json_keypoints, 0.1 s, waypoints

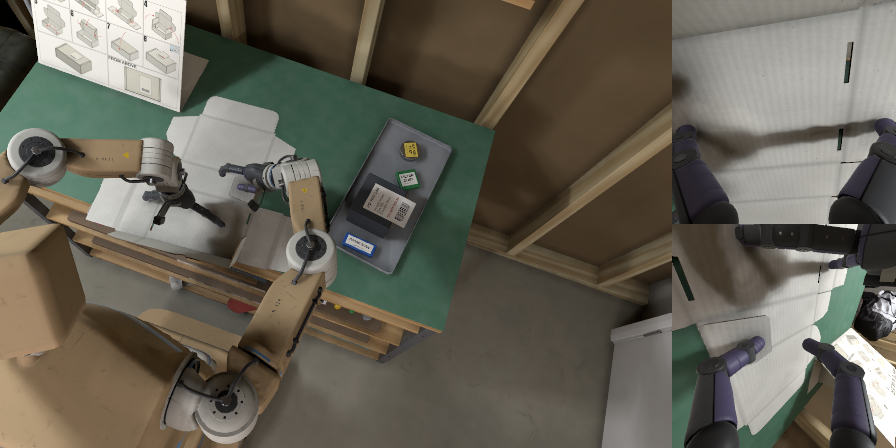R 526 -47 59, 2 73 -69, -1 69 73, 44, tips 0 -31 146, 0 30 147. L 422 48 -4, 0 -1 -100, 0 100 -1, 126, tips 0 102 126, 0 -103 128. Base. Camera 39 -371 1230, 37 3 -93, 32 -94 9
{"right": {"points": [523.5, -133.8, 141.3, 526.2, -68.8, 35.5, 525.5, -24.6, 82.0], "thumb": [0.0, -31.0, 146.4], "index": [0.0, 29.8, 147.0]}, "left": {"points": [421.7, 49.2, 115.7, 422.1, 121.4, -4.8, 422.0, -24.7, -3.8], "thumb": [0.0, 101.7, 126.1], "index": [0.0, -102.7, 128.2]}, "base": [0.0, 0.0, 0.000]}

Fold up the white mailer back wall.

{"right": {"points": [522.0, -124.4, 175.2, 532.5, -87.6, 58.6, 529.6, -43.0, 83.7], "thumb": [0.0, -24.2, 146.1], "index": [0.0, 23.8, 147.0]}, "left": {"points": [420.1, 46.6, 108.5, 420.9, 119.5, -11.7, 418.8, -26.6, -11.4], "thumb": [0.0, 98.2, 128.9], "index": [0.0, -99.8, 130.9]}, "base": [0.1, 0.8, 0.000]}
